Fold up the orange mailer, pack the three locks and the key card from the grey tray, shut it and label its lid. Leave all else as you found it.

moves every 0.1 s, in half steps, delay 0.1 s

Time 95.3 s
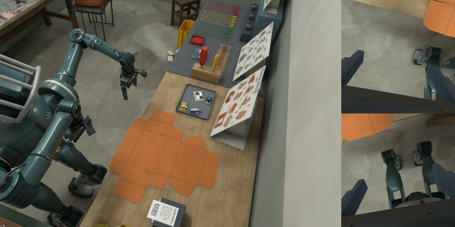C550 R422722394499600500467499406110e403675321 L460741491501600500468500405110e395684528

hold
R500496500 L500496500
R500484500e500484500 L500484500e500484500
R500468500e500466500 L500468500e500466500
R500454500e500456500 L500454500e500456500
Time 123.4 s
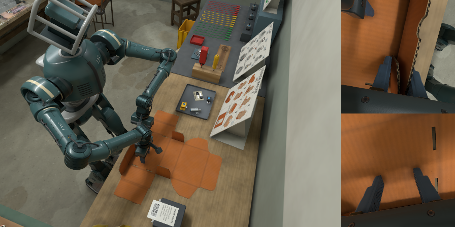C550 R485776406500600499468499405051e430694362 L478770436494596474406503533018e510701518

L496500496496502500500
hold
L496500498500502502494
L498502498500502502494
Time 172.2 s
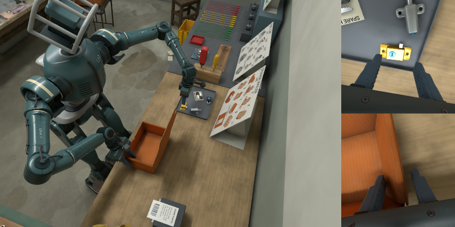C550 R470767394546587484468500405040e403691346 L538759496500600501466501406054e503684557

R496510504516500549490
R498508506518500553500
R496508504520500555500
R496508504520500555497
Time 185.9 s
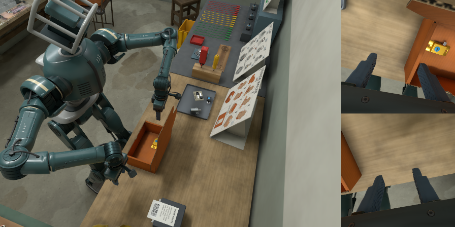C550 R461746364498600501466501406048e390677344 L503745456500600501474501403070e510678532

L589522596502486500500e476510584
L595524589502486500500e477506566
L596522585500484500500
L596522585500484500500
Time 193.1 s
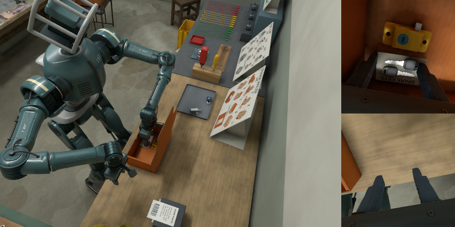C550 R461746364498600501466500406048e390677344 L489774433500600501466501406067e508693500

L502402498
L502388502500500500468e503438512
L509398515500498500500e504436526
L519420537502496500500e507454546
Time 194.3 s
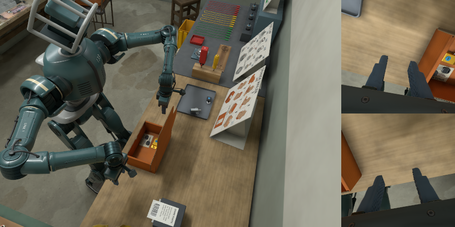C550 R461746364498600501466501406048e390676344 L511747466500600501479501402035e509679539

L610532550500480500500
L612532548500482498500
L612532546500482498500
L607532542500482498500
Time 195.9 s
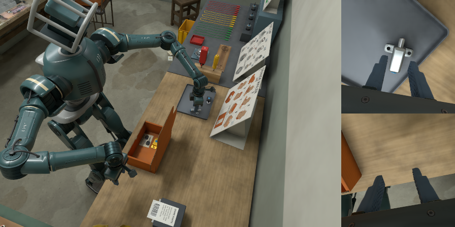C550 R461746364498600501466500406048e390676344 L554769488500600501507501400035e509690541

L500520500
hold
hold
hold
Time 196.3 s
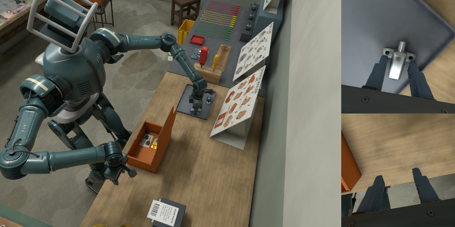C550 R461746364498600501466500406048e390676344 L554773488500600501507501400035e509692540

L500502500500498500493
hold
L500502502
L500502502500500502493
hold
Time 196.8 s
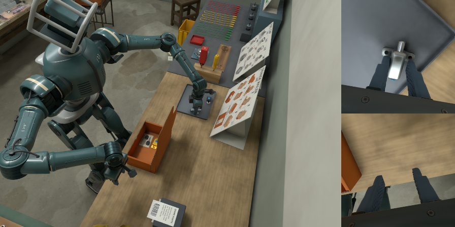C550 R461746364498600501466500406048e390676344 L554773488500600501508501400028e509692541

L500502500502500500493
hold
L500502500500500500493
hold
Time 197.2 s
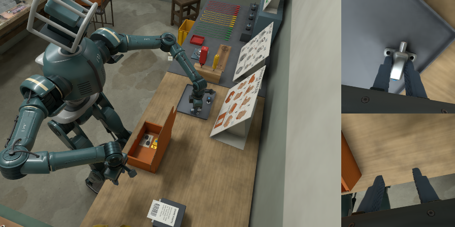C550 R461746364498600501466500406048e390676344 L554773488500600501508501400022e509692540

hold
L500470500
L498438498
L485414491500504500500e499458516
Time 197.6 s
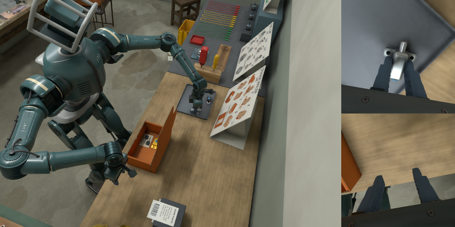C550 R461746364498600501466500406048e390676344 L554771488500600501508501400022e509691541

L463414483500508500500e495456518
L434432469500512500500e495466516
L409454457500516500500e497474508
L394470452500518502500
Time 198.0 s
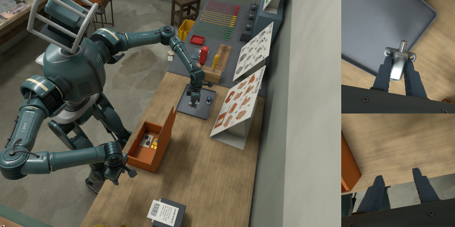C550 R461746364498600501466500406048e390676344 L546755484500600501503501400022e508683545

L390474450500520502500
L390474448500520502500
L392476444500520500500
L397480433500518500500e512482449
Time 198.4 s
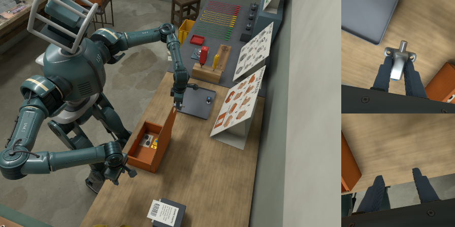C550 R461746364498600501466500406048e390676344 L524749473500600501489501401022e508680544

L404482421500518502500
L419486408500514502500
L430492399500512502500
L444496390498510500500e502496384
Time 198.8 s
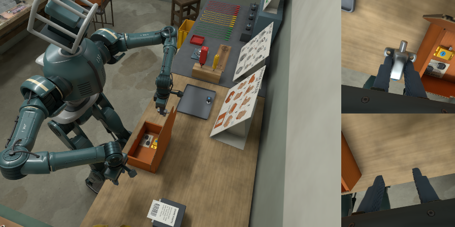C550 R461746364498600501466500406048e390677344 L504745457500600502476502403022e511677529

L455498383498508500500e491496378
L461498381498506500500
L461500381498506500500
L463500382498506500500
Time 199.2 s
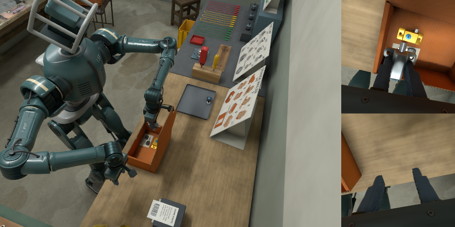C550 R461746364498600501466500406048e390677344 L494745436500600502471502404022e509677504

L464506384498506500500
L469526400e453520403
L476548422498504500500
L487572455
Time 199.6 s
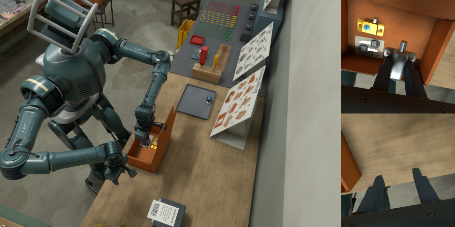C550 R461746364498600501466500406048e390676344 L486746412499600502467501406022e500681481

L495588480
L502592496
L502584500e489542489
L500564502
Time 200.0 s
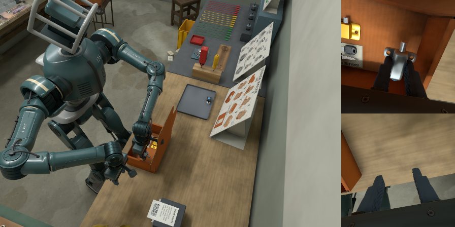C550 R461746364498600501466500406048e390677344 L484764403499600501466501406022e496691474

L500542502
L502522502
L502508500500500500511
hold
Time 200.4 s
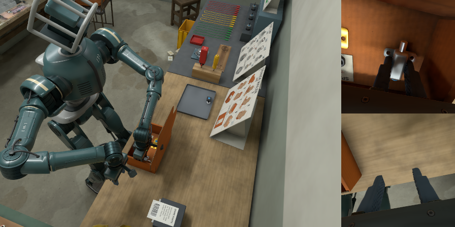C550 R461746364498600501466500406048e390676344 L484773403500600501466501406022e494696473

hold
hold
hold
hold
L500474502
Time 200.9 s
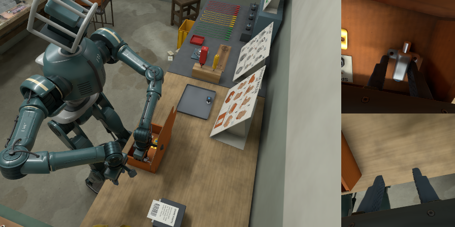C550 R461746364498600501466500406048e390676344 L484773403500600500466500406033e494696473

L500438502
L502400506
Re500500500 L505388516502502500505e518432521
L515400541502508500500
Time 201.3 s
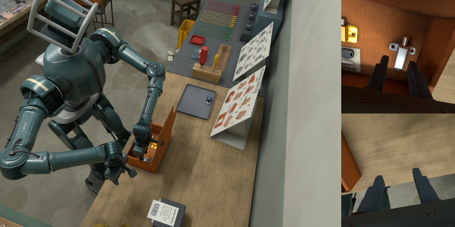C550 R461746364498600501466500406048e390676344 L484762404500600501466500406033e496690475

L523426569502512500500
L531460596500516500500
L538484614500518500500e546478607
L541496621500520502500
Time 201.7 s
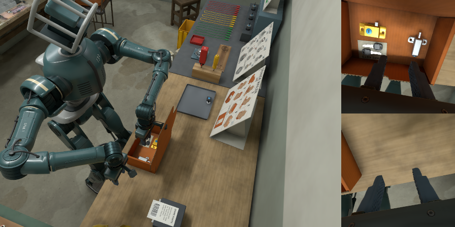C550 R461746364498600501466501406048e390676344 L488746417500600501459501409038e504680488

L539498623502520502500
L541500623502520500500
L545502623502522500500
L553506618502526502500e499498622
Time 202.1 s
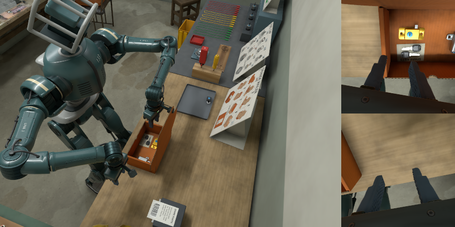C550 R461746364498600501466501406048e390676344 L495745439500600501447501415038e511678514

L562508612502528502500
L578512601502532500500
L589516590502536500500
L598518579502540502500
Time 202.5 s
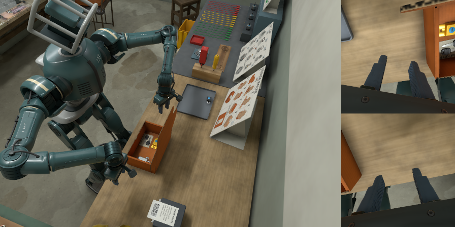C550 R461746364498600501466501406048e390676344 L507745463500600501432500426038e509679539

L603520571500542502500e485512547
L607522566500542500500e488508533
L607522566500544498500e493508519
L607522564502544500500
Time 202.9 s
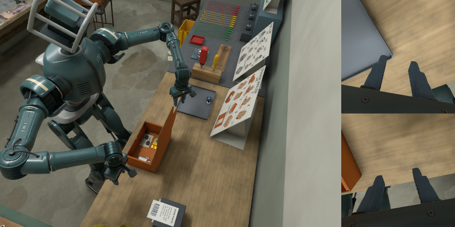C550 R461746364498600501466501406048e390676344 L528749479499600501414499449038e506682550

L607520564502544500500
L607522564500542500500
L607520562500542500500
L607522560500542498500
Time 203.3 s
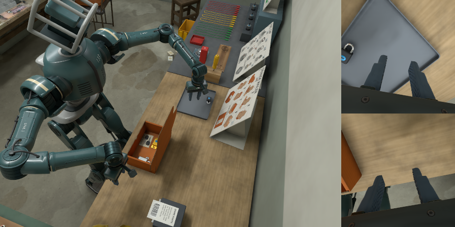C550 R461746364498600501466500406048e390676344 L554754495499600501402499482038e506685550

L601520559500542498500e517518453
L582516548500534500500e514514447
L561512534500524498500
L533508516500514498500
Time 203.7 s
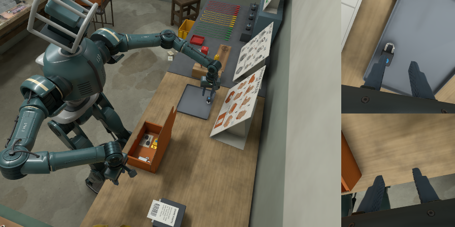C550 R461746364498600501466500406048e390676344 L572758507499600501400499508038e509689541

L512502503
hold
hold
hold
